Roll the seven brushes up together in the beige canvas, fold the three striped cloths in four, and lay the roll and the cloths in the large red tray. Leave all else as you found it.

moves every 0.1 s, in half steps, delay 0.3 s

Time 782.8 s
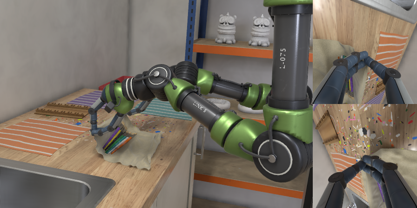C515 R479585541441579518573561469000t500494646i512503648m488501647e610563529 L462583486447583517420444521000t500506646i512498648m488496648e565564413

hold
hold
hold
hold
hold
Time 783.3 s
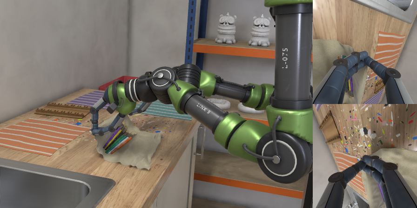C515 R480585540439577519571564470000t500494646i512503648m488501647e612562530 L463582486445581517421442521000t500506646i512498648m488496648e567564412

R506498498 L504498498
R510498497 L508498495
R514498495 L512500495
R516498493500500498500 L514500495
R518500493 L518502493
R520500493 L520502493500500498500
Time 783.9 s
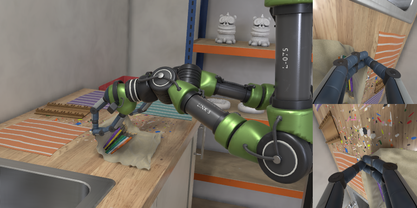C515 R480585540439577519571564470000t500494646i512503648m488501647e613562530 L463582485445581517421442521000t500506646i512498648m488496648e567563411

R522502493498500498500 L522502493
R524502492498500496500 L522502493
R525502490 L521504491
R525502490500500496500 L523506490498500498500
R525502490500500496500 L523506490
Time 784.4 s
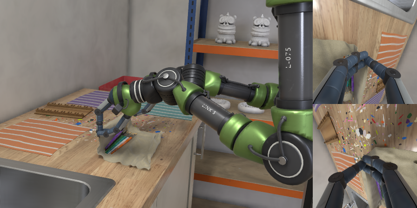C515 R484585539440578519572563469000t500494646i512503648m488501647e615561530 L467583484445582517421443521000t500506646i512498648m488496648e569563409

R523504490 L524508492
R524506492498500494500 L524508492500500498500
R523506490498500494500 L524510492500500498500
R521508491498500494500 L521510491500500496500
R522512493498500494500 L521512491
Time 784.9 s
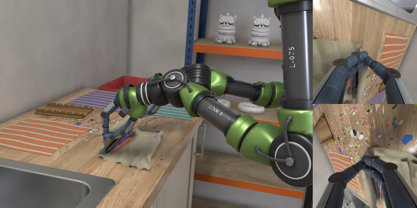C515 R489586537442579518573561469000t500494646i512503648m488501647e619560532 L471584482446582517420443521000t500506646i512498648m488496648e571562405

R520514493498500494500 L520514493500500496500
R520514493498500494500 L520514493
R518514493498500494500 L518516493498500496500
R516514495500500494500 L518516493
R514516495500500494500 L516516493
